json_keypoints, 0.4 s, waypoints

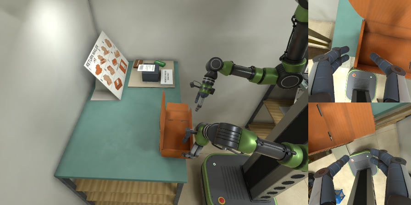R 387 -182 914, 19 8 -98, -24 -96 -13, 50, tips 0 -34 145, 12 33 147, -12 33 146. L 482 108 951, 49 4 -87, 5 -100 -2, 49, tips 0 34 145, 12 -33 146, -12 -33 147. Base. Camera 590 497 1646, 5 -69 -73, -100 -5 -2
{"right": {"points": [364.1, -192.0, 1031.4, 395.0, -148.8, 918.3, 378.3, -215.8, 909.6], "thumb": [0.0, -33.7, 145.4], "index": [11.5, 33.1, 146.9], "middle": [-11.5, 32.8, 146.4]}, "left": {"points": [423.6, 103.5, 1055.4, 483.6, 73.5, 950.0, 480.4, 142.5, 951.2], "thumb": [0.0, 33.6, 145.1], "index": [11.5, -32.6, 146.4], "middle": [-11.5, -32.5, 146.7]}, "base": [0.0, 0.0, 0.000]}

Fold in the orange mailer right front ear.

{"right": {"points": [364.6, -192.1, 1031.1, 395.5, -148.9, 918.0, 378.8, -215.9, 909.3], "thumb": [0.0, -33.1, 145.5], "index": [11.5, 33.2, 146.8], "middle": [-11.5, 32.4, 146.3]}, "left": {"points": [449.6, 38.3, 1055.3, 504.9, 10.3, 946.9, 507.4, 79.1, 952.4], "thumb": [0.0, 34.5, 145.1], "index": [11.5, -32.7, 146.4], "middle": [-11.5, -32.9, 146.7]}}
